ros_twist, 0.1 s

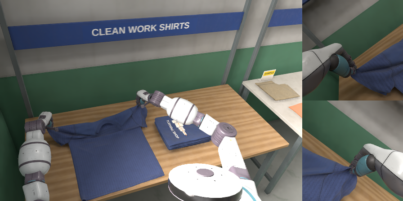R 1057 -76 137, 33 5 -94, 93 17 34, 0, tips 20 52 154, 29 68 156, 6 63 154. L 1007 520 126, 34 -7 -94, -92 16 -34, 0, tips 21 -49 154, 30 -63 155, 6 -63 155. Base. Camera -228 403 1262, 72 -32 -62, -34 -94 8

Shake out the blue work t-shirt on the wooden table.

right_twist: {linear: {x: 0.022, y: 0.000, z: -0.050}, angular: {x: 0.00, y: 0.00, z: 0.00}}
right_gripper: {position: 0.000}
right_thumb: {thumb_x: 0.000, thumb_y: 0.000, thumb_z: 0.000}
right_index: {index_x: 0.000, index_y: 0.000, index_z: 0.000}
right_middle: {middle_x: 0.000, middle_y: 0.000, middle_z: 0.000}
left_twist: {linear: {x: 0.012, y: 0.005, z: -0.031}, angular: {x: 0.04, y: 0.08, z: 0.00}}
left_gripper: {position: 0.000}
left_thumb: {thumb_x: 0.000, thumb_y: 0.000, thumb_z: 0.000}
left_index: {index_x: 0.000, index_y: 0.000, index_z: 0.000}
left_middle: {middle_x: 0.000, middle_y: 0.000, middle_z: 0.000}
cmd_vel: {linear: {x: 0.000, y: 0.000}, angular: {z: 0.00}}
